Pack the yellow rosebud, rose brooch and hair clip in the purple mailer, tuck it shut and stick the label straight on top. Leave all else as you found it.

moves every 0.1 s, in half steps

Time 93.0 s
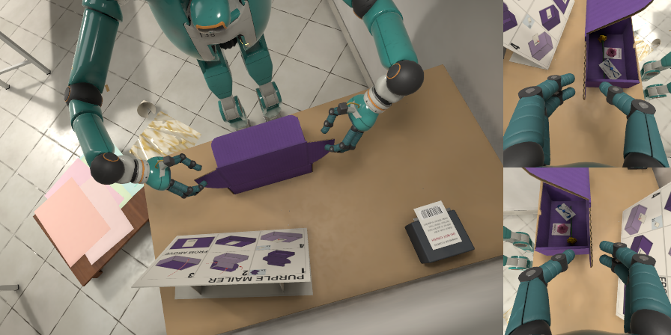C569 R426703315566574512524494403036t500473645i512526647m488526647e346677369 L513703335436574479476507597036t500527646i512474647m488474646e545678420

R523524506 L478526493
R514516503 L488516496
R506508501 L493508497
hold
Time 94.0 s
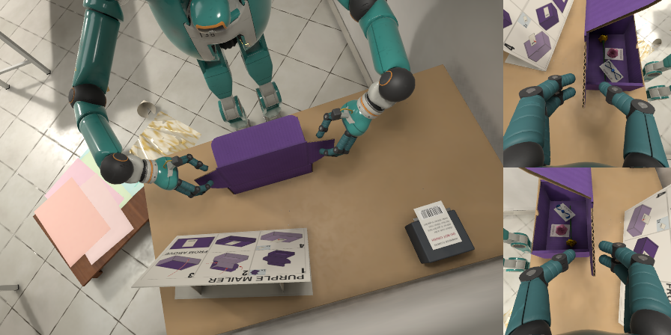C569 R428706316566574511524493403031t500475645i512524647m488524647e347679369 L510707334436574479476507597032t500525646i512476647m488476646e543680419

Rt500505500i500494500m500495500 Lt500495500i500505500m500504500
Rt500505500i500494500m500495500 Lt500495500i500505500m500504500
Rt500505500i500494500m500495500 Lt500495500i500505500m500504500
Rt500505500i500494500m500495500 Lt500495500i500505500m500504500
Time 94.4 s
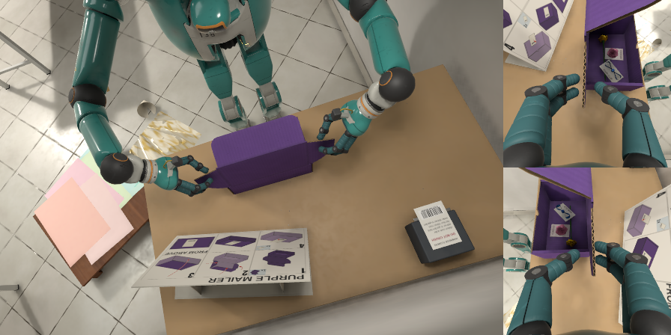C569 R428706316566574511524493403019t500481645i512517647m488518647e347679369 L510707334436574479476507597020t500519646i512482647m488481646e543680419

Rt500505500i500494500m500495500 Lt500495500i500505500m500504500
Rt500505500i500494499m500495500 Lt500495500i500505500m500504500
Rt500505500i500494499m500495500 Lt500495500i500505500m500504500
Rt500505500i500494500m500495500 Lt500495500i500505500m500504500
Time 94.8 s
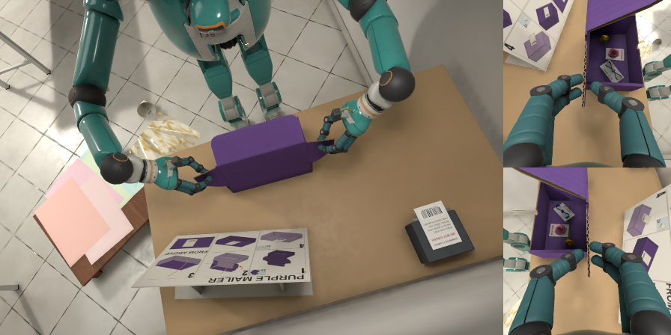C569 R428706316566574511524493403007t500487645i512510647m488513647e347679369 L510707334436574479476507597009t500513646i512488647m488485646e543680419

Rt500505500i500495500m500495500 Lt500495500i500505500m500504500
Rt500505500i500495500m500495500 Lt500495500i500506500m500504500
Rt500501500i500499500m500495500 Lt500495500i500506500m500504500
Rt500501499i500498499m500499499 Lt500498500i500501500m500504501
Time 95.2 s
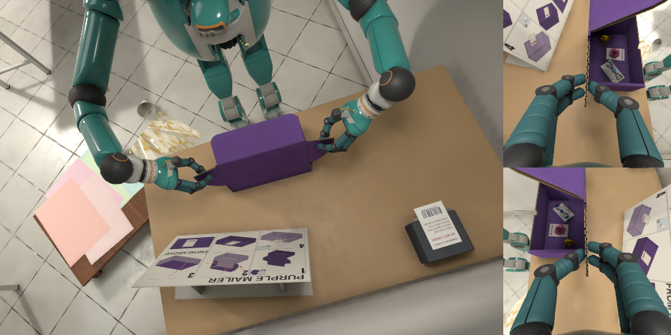C569 R428706316566574511524493403001t500490646i512508647m488508647e347679369 L510706334436574479476507597001t500508646i512491648m488490646e543679419

Rt500506497i500494497m500497498 Lt500500499i500500499m500504500
Rt500511495i500491496m500494497 Lt500500499m500505500
Rt500514494i500489495m500492496 Lt500495498i500505498m500502499
Rt500512494 Lt500489496i500509497m500505497
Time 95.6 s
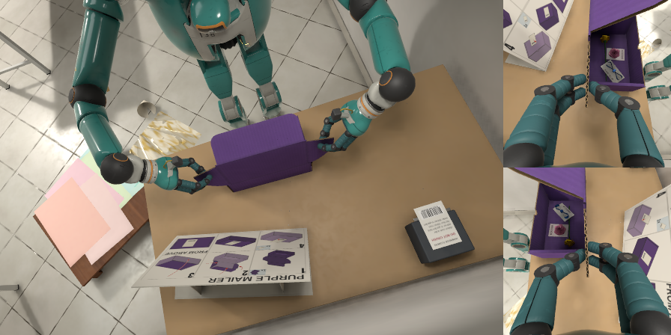C569 R428706316566574511524494403000t500492645i512507647m488507646e347680369 L510707334436574479476507597000t500509646i512492647m488492647e543680419

R500500500i500489495m500492496 Lt500485494i500512496m500508496
Lt500486493i500512495m500509495
Rm500492497
hold
Lt500487494i500512495m500509496
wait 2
R499500503500506500500 L499500503500494500500
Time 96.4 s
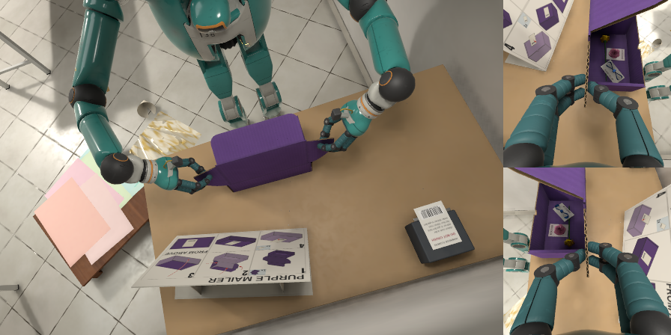C569 R428706316566574511524493403000t500492645i512507647m488507646e347680369 L510707334436574479476507597000t500507645i512492647m488492646e543680419

R498500508499514498500 L498502508500486500500
R499502516499524498500 L494502516498476501500
R499502523498534497500 L490504521497466502500
R500504529497544495500 L487504526495456503500
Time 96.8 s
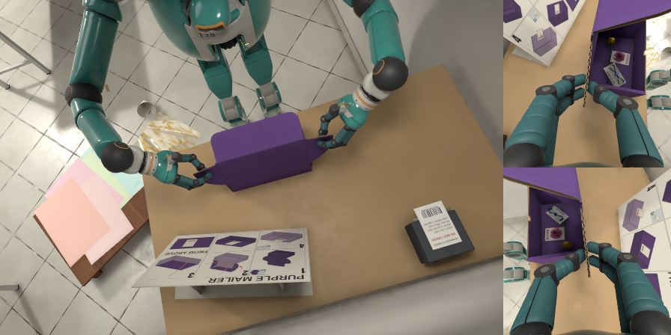C569 R428707319568573499507492401000t500492645i512506646m488508646e341683374 L510707337440573467460508591000t500507645i512493647m488491646e547685427

R503504532497550495500 L482506530495450503500
R508504533495552493500e456514538 L476506529495448503500
R513504533497554492500m500489495 L473506524495448506500t500488494m500512495
R520504532496552491500 L469506522495448506500
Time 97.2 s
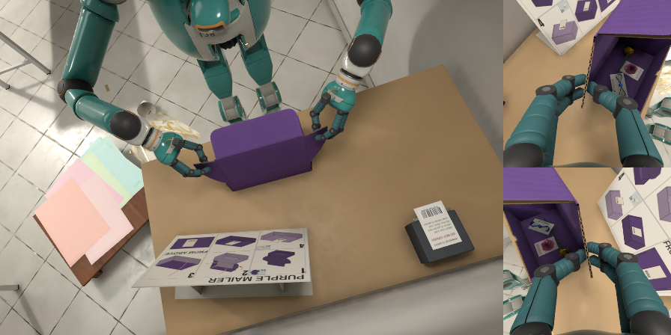C569 R428707324565571471469490406000t500493644i512507646m488509646e330686382 L507707342456570444428510569000t500506645i512492647m488490647e551693442

R524504532496552491500 L465508519495448506500
R528504530498552489500 L463508513493448507500i500513494
R527506525498552489500 L464508511494448509500
R528506522496552491500i500486494m500492497 L464510508494448509500t500489495i500515494m500510497
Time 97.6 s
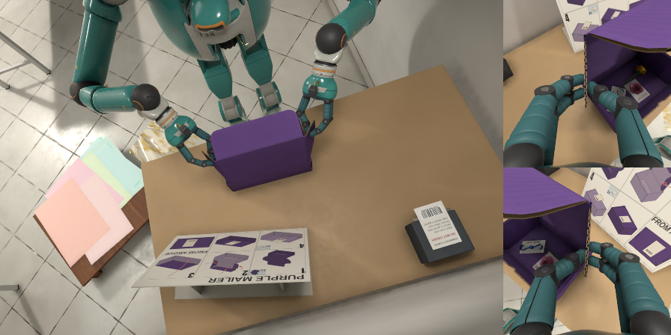C569 R431708330553566447435492425000t500493644i512509647m488507645e335696386 L501708345478565428407509536000t500506645i512490647m488492646e547701447

R529508521495552489500 L463512506493448507500
R526510521491548487500 L466514507487452506500
R523516523486544487500t500510496i500487495m500493498 L468520510482458505500e435556511
R517522527478534489500i500485494 L474526515473466504500e445554536
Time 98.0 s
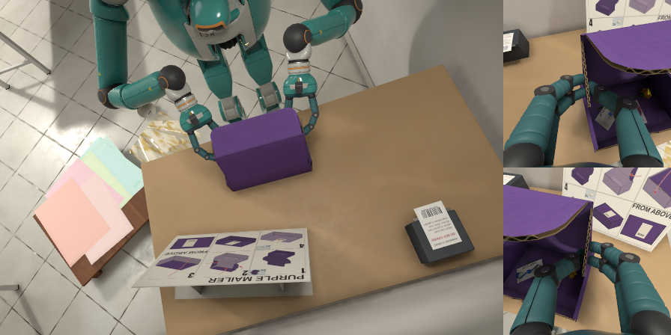C569 R435710334536557426412495453000t500492645i512509647m488506645e348709391 L496709347502557418400506501000t500506646i512490647m488493646e534713447

R512528528470524489500 L479530519468476500500
R506532530466512489500e493542563 L481534522466486497500i500517493m500507497
R502536528464504491500e478530566 L487536524464494493500
R498538526463500492500e470524569 L490540524463500492500
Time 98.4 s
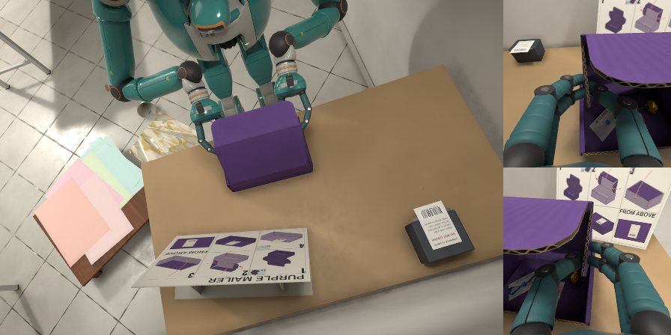C569 R436715340530535411406495466000t500492645i512509647m488506646e348718404 L493715352515535407401506486000t500507646i512490647m488493646e525723462

R498540526461498493500e476528582 L490542521462502490500
R499544523461496496500e488536598 L494544519463504489500
R498544521462494497500e498534603 L494542516462504487500e434526584
R499542516466494499500e502522577 L495536513467504487500e402528577
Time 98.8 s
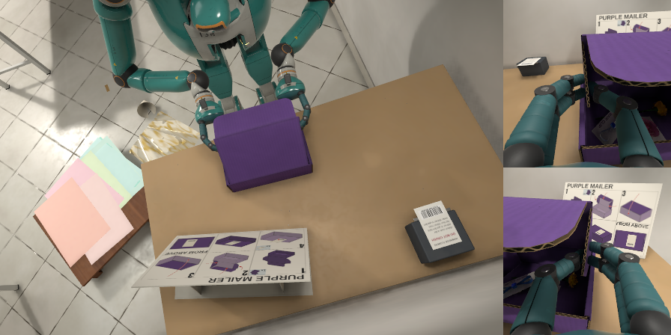C569 R434721344533507406406491467000t500492645i512509647m488506646e344725423 L493722356515507401402509486000t500507646i512490648m488493646e516728481

R502538513470494499500e502512549 L494532512472504488500e379524564
R504526509479496498500e523518562 L493524507482504491500e399514540
R505520507488498501500e544524589 L495518503489504495500e439506518
R503516505e537518572 L496510501e472502505
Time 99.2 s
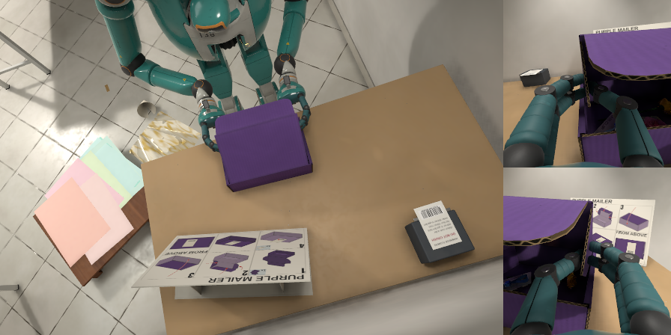C569 R434726346534491406406488467000t500492645i512509647m488506646e349729437 L492726358513492401402513486000t500507646i512490648m488493646e497731490

R502512503e516506530 L494508499
Re505500507 Li500518491
hold
Li500517492
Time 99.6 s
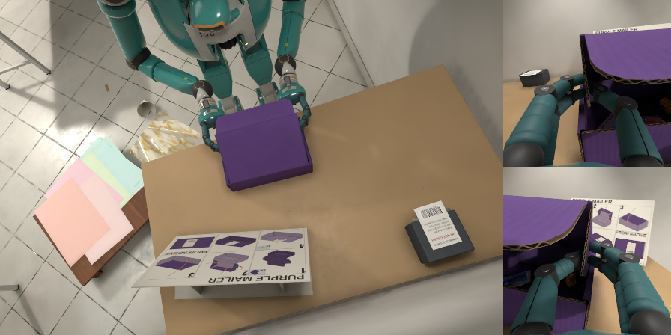C569 R434726346534491407406487467000t500492645i512509647m488506646e351729441 L492727359513491401402513486000t500507646i512490647m488493646e496731490

Rt500509496i500487495m500495498 Lt500491495i500514494m500505498
Rt500503498i500495498m500498499 Lt500496498i500505498m500502499
Rt500499500i500501500m500501500 Lt500501500i500499500m500499500
Rt500498500i500502500m500502500 Lt500502500i500498500m500498500
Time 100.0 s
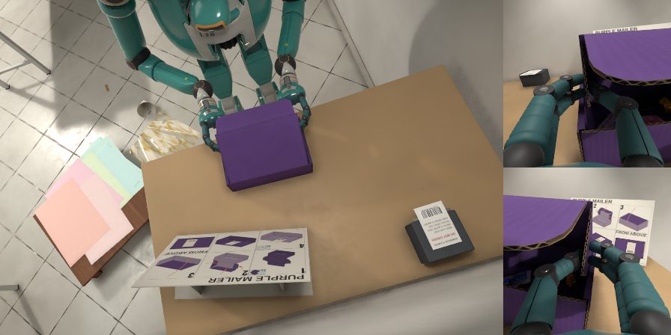C569 R434726346534491407407487467001t500491645i512510648m488507646e351729441 L492727359513491401402513486000t500507646i512488648m488492646e496731490

Rt500497500i500503500m500503500 Lt500503500i500498500m500497500
Rt500496500i500503500m500503500 Lt500504500i500497500m500497500
Rt500489500i500509499m500511500 Lt500512500i500491499m500489500
Rt500488500i500512498m500515499 Lt500514500i500488498m500484499
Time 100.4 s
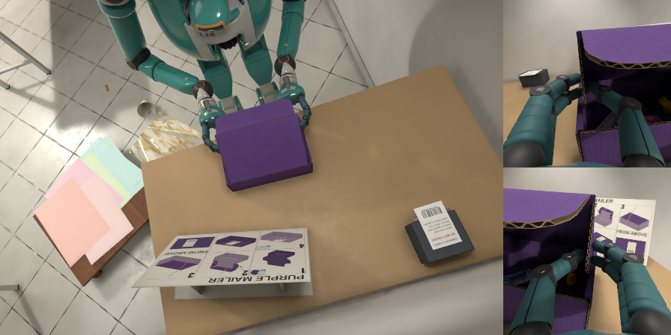C569 R434727346535491407407487467012t500486645i512516648m488513647e351729441 L491727358512491401402514487012t500513646i512483648m488485647e495731490

Ri500509499m500512500 Li500489498m500485499
Rt500495500i500504500m500505500 Li500495499m500494500
Li500501500m500501501
Ri500499500 Li500503500m500504500
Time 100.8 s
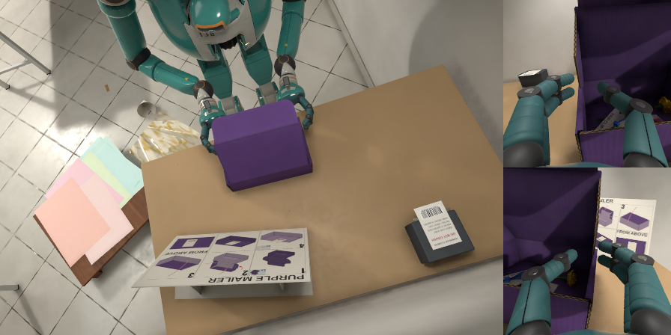C569 R434727346535491407407487467030t500476645i512524647m488524646e351730441 L491727358512491401402514487033t500524646i512474646m488474647e495731490

Li500503500m500503500
hold
R498500501 L499500503
R495500511501498502500 L501498512502500499500
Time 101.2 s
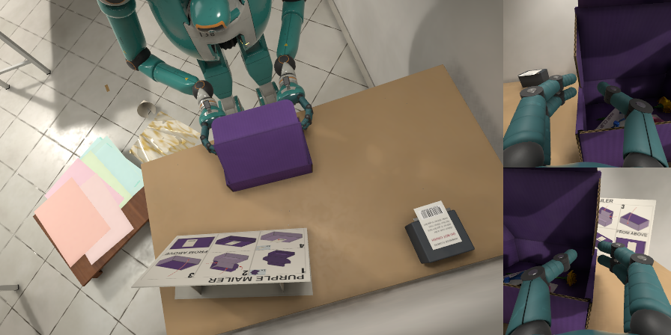C569 R434727346535491407407486467030t500476645i512523647m488523646e351729441 L491727359512491401402514487030t500524646i512477646m488477646e495731490

R490498521502498503500 L499498523504500499500
R484496533507498507500 L502496538509502499500e503492539
R475494541513496508500 L502492549515506497500e539486546
R473492543514494510500 L504490551518508495500e584478537
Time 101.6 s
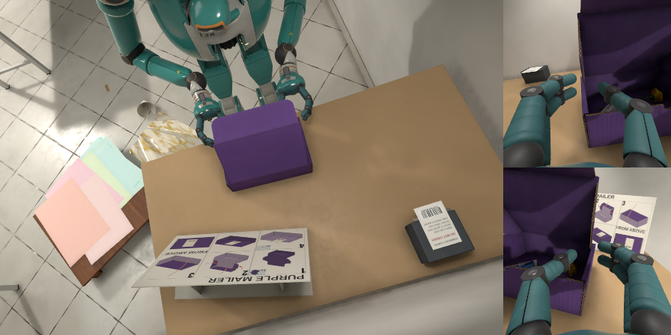C569 R430726354538499407409484463030t500476645i512523647m488523646e345728447 L491726367510499400402516490030t500524646i512477646m488477646e498729498

R474492540515492511500 L503492547519508496500e602472524
R480492528512494511500 L505494535515506497500e582474514
R486496519510496508500 L503498522511504498500e553480507
R492498510 L502500511506502498500e527490501
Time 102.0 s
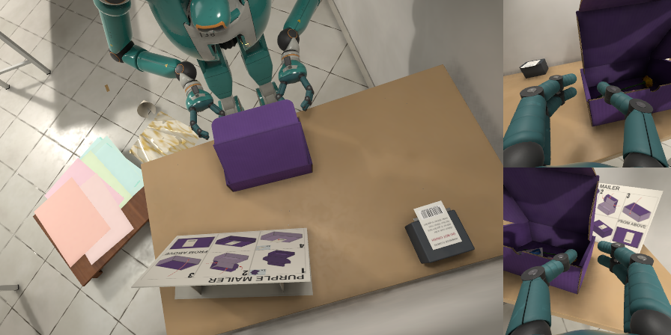C569 R426725360541510409411481458030t500476645i512523647m488523646e337724448 L492725374506509401402519496030t500524646i512477646m488477646e515724502

Le510496500
hold
hold
hold
R508500502501496502500t500496500i500503500m500503500 L506498498504500502500t500496500i500503500m500503500
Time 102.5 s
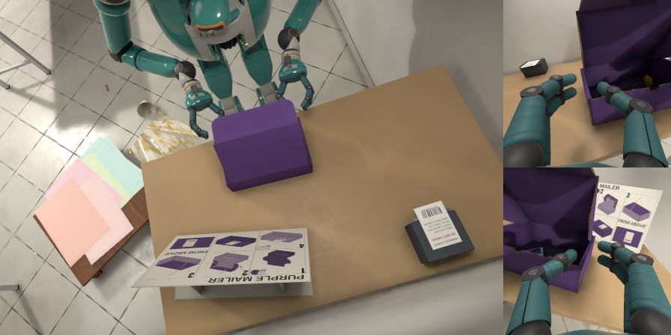C569 R426725360541510409411481458030t500476645i512523647m488523646e336724448 L492725374506510401402519496030t500524646i512477646m488477646e516724502

R519498504502492503500t500488500i500512500m500512500 L515494494509498506500t500494500i500504500m500505500
R533496506503486508500t500486500i500514500m500514500 L528490488516496509500i500504500
R545498508505478511500t500489500 L537490484521494510500t500494500i500504500m500505500
R555496513508472512500e487490421 L545486477526494513500t500494500i500504500m500505500
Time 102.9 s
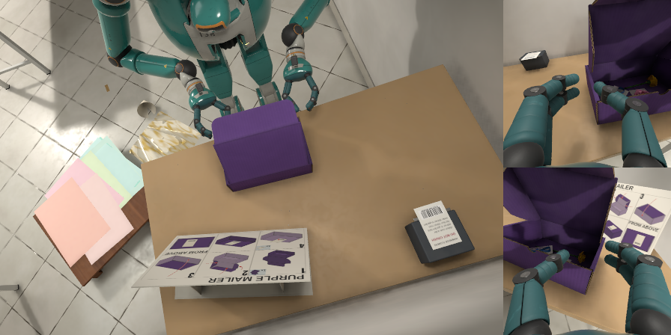C569 R433725361550514414417478448055t500463646i512536647m488536646e335724441 L498724372508520402401514495019t500518646i512481646m488482647e526721496

R562492516509470513500e491486406 L548484472530494516500t500494500i500504500m500505500
R566490518510468515500e501482400 L548482464532494519500t500494500i500504500m500505500
R567486519510468515500e509478397 L545482459532494519500t500494500i500504500m500505500
R566484522511468516500 L539484454534496521500t500494500i500504500m500505500
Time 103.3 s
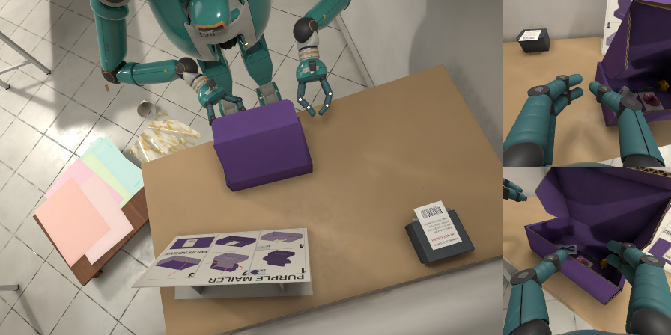C569 R447723366566525429434474430059t500461646i512537647m488537646e336720421 L508720365508542410400502492006t500510646i512486646m488487647e542713480

R562482523512470518500 L534484450532498522500t500495500i500504500m500505500
R561474526514470517500 L526484443530498523500i500504500m500505500e535456413
R561468528514470517500 L518484439529500524500i500504500m500505500e525456410
R558462531515472519500 L510486433529502524500i500505500m500504500
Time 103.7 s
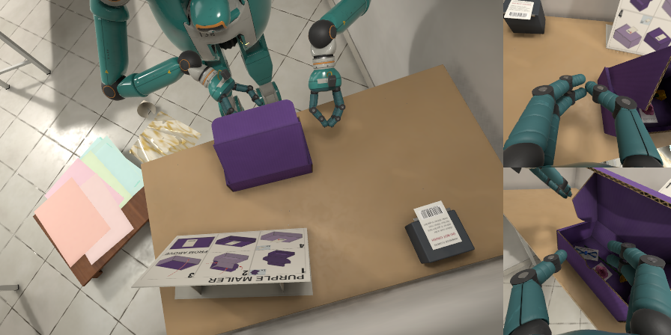C569 R460718372575540447455474415059t500461646i512537647m488537646e344714400 L514717353500561421401487490000t500505646i512490646m488493647e549704461

R553456531516472520500e564450400 L503488430527504525500i500505500
R549446532518474522500e571438402 L493488430525506526500i500505500
R540438530518476522500e576432409 L487492431524506527500t500496498i500501499m500503498
R533428523520478522500e573424418 L480496436524508527500t500494497i500502498m500505498
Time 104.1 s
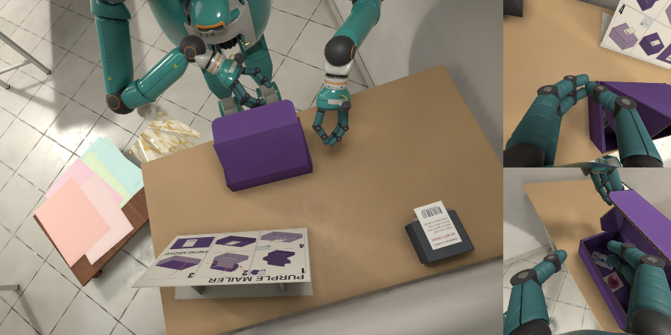C569 R470707380576557468476478405059t500461646i512537647m488537646e359702380 L513715338484574434405470489000t500505646i512495647m488495647e548697443

R522426511520478522500e562416428 L475502442524508527500t500491495i500504497m500508497
R513422491521478520500 L470498446520508530500t500494497i500503499m500506498
R504432468522478519500 L468508454520510530500t500498499i500500501m500502499
R502444440521476512500 L468508461520510530500i500500501m500502499
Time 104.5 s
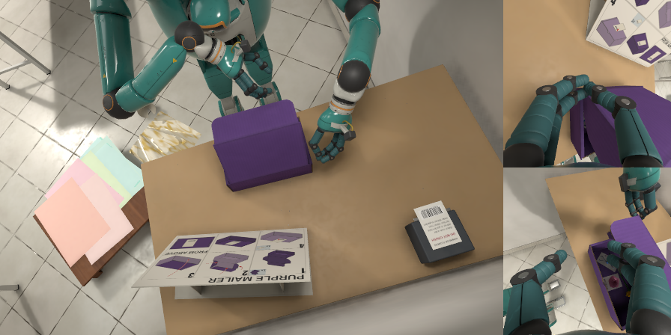C569 R473692378569571488494490401059t500461646i512537647m488537646e369685367 L507716327464578449413452489000t500504645i512494646m488496646e541692427

R503462420519474506500 L467510469521510527500i500501499
R504482407518476502500 L469516480521510527500i500501499
R508496402516476499500 L472516488521510527500
R510510408512478496500 L476518497520508525500
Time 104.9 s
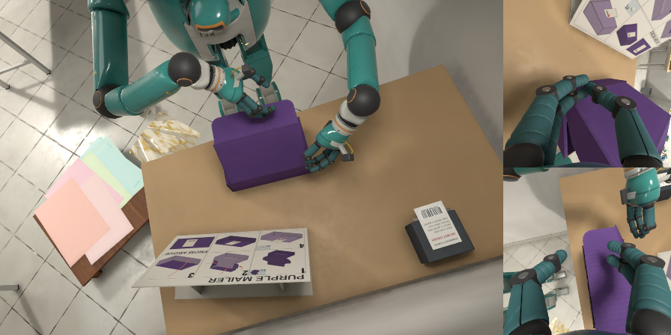C569 R475687360567573511512503401059t500461646i512537647m488537646e369677364 L500719323444575464424437487000t500504645i512494646m488496646e533689417

R512514422508480497500 L478516500516508520500
R509512443505486497500 L487512502512506514500
R505508465503492498500 L492506503508504509500
R503506483
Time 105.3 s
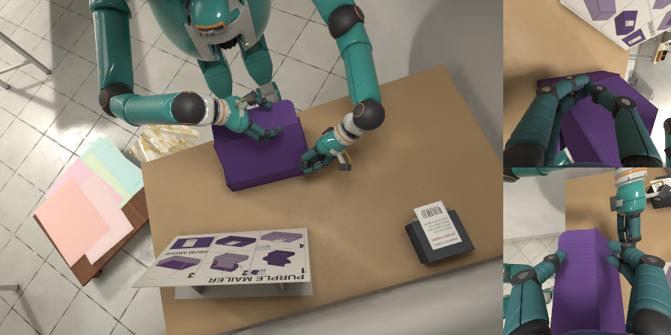C569 R477689347567571522523508403059t500461646i512537647m488537646e375676363 L496721323434570474431429484000t500504645i512494646m488496646e529687413

hold
hold
hold
hold
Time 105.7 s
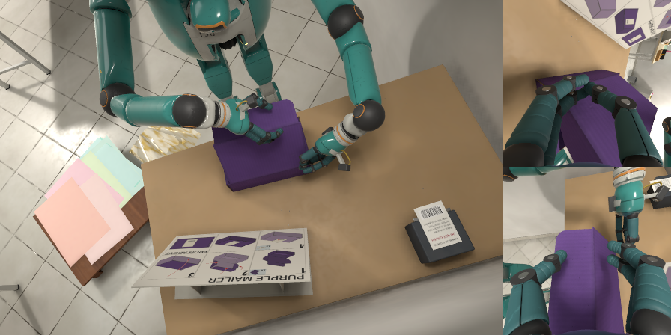C569 R477689347567571522524508403059t500461646i512537647m488537646e375676363 L496721323434570475431429483000t500504645i512494646m488496646e529687412

R499504498503500501500 L492510496
R501510497508502502500 L483520493500502500500
R502520496511502502500 L468532488
R503526498509504503500 L458538485500504500500
